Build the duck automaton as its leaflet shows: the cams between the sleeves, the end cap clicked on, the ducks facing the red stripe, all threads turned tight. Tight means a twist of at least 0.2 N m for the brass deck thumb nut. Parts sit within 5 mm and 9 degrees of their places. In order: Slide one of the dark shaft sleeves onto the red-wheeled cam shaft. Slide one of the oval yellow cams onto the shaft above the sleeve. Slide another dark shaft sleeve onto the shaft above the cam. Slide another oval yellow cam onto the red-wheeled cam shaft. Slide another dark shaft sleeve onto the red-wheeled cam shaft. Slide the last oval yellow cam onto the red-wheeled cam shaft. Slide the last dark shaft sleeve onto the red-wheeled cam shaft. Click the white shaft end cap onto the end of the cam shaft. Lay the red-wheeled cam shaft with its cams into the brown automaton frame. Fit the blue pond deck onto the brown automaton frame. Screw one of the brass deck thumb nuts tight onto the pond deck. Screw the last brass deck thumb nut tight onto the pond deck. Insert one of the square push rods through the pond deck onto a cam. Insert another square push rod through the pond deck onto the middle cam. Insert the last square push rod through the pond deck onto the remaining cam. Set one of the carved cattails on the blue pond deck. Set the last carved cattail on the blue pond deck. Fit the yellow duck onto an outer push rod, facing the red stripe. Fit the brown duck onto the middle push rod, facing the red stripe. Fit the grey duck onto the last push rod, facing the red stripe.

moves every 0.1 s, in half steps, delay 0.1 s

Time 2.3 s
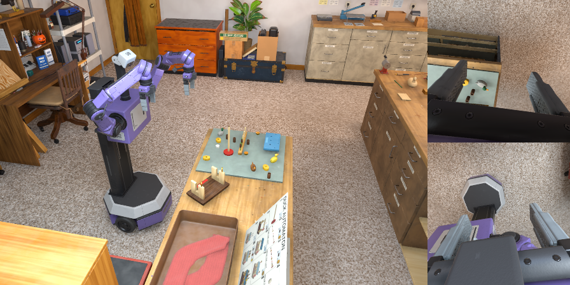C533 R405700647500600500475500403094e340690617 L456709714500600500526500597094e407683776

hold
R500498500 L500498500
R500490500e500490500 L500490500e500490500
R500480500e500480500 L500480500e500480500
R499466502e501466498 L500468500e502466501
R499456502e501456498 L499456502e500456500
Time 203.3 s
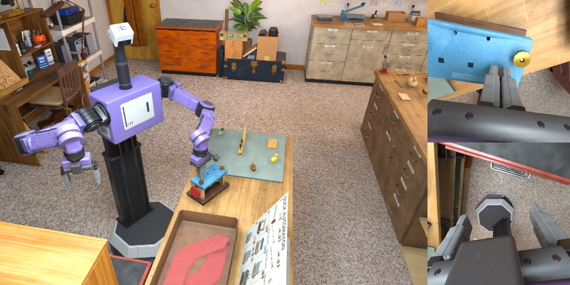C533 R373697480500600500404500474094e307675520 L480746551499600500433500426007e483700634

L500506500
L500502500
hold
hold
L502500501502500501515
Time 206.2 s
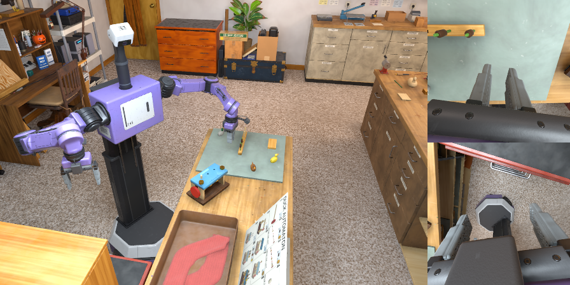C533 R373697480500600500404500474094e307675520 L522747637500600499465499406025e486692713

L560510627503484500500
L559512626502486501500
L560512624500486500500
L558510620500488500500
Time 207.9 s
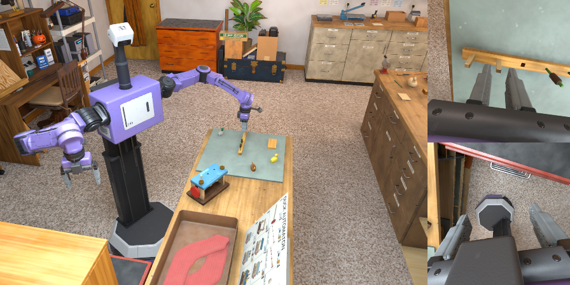C533 R373697480500600500404500474094e307675520 L541759676500600500479500402025e477685726

L500528500
hold
hold
L500500500500500500475
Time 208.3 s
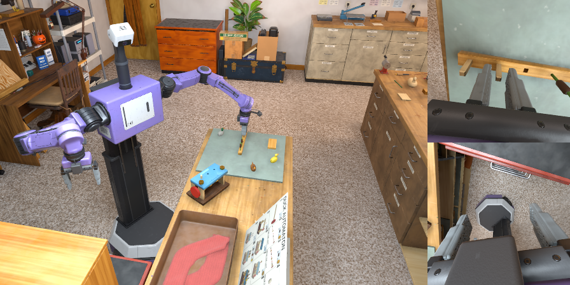C533 R373697480500600500404500474094e307675520 L541763676500600500478500402025e477685726

hold
hold
hold
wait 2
L500480500
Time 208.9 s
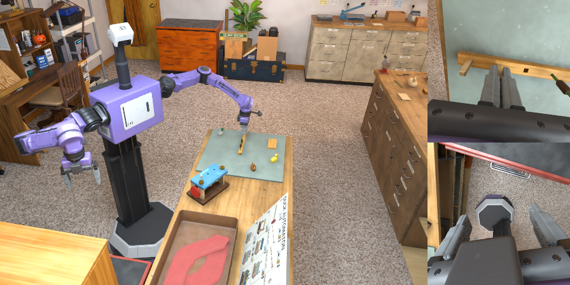C533 R373697480500600500404500474094e307675520 L541763676500600500478500402007e477686726

L498458496
L491434481500502500500
L481426461500504500500
L468436429500506500500
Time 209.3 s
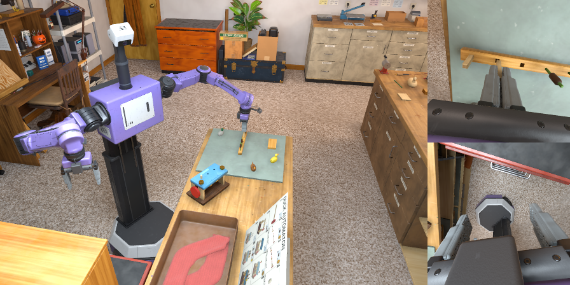C533 R374697480500600500404500474094e307675520 L540754673500600500478500403007e476684726

L457452403500508500500
L449468385500512500500
Re498500499 L445474380500514500500e535530459
L443476378500516500500
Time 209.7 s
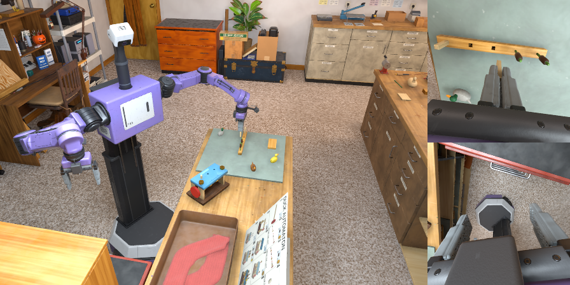C533 R373697480500600500404500474094e307675520 L532747656501600500472500404007e480686722

L443476378499516502500
L446474378500516500500
L446474378500516500500
L445474377500518500500e541530418
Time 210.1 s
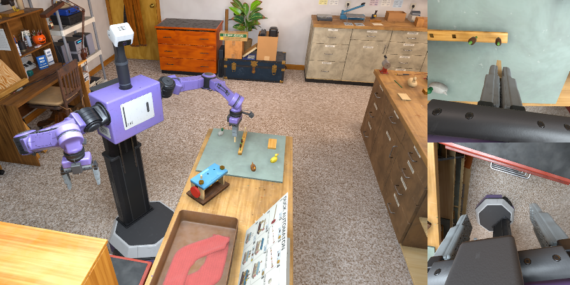C533 R373697480500600500404500474094e307675520 L523743635500600500463500407007e487692711

L445474377500518500500e538526411
L445474377500520500500e537520400
L445474380500520500500e532514397
L445474380500520500500e527510390
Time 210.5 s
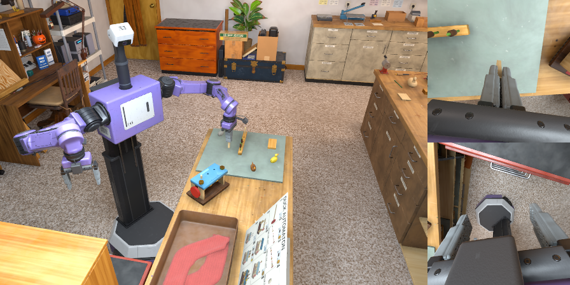C533 R374697480500600500404500474094e307675520 L513739615500600501453501412007e494696695

L445474380500518500500e521504388
L445474377500518500500e514498384
L445474377500518500500e507492383
L443474378500516500500e498492382
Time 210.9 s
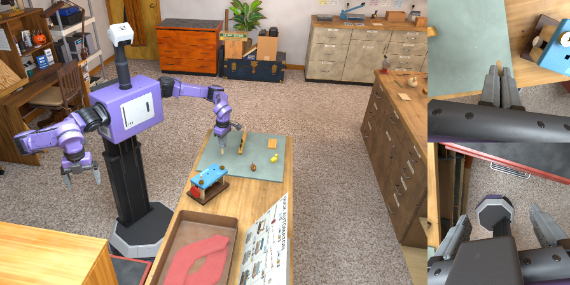C533 R374697480500600500404500474094e307675520 L503734591500600501442501418007e497696675

L445474380498514499500
L445474382498514499500
L449476387497512500500
L455480402497510500500e473488403
